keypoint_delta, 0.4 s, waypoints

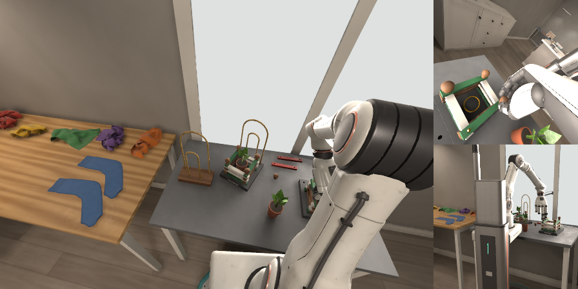R 426 646 344, 1 100 -1, 23 -1 -97, 15, tips 21 50 176, 34 84 177, 8 89 178, -14 57 86, -30 57 78. Base. Camera 791, 0 70 71, 100 0 0

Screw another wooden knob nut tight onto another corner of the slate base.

R505500498517500483480500517t503520493i498492497m500490496r500502495l500501496 B500500500
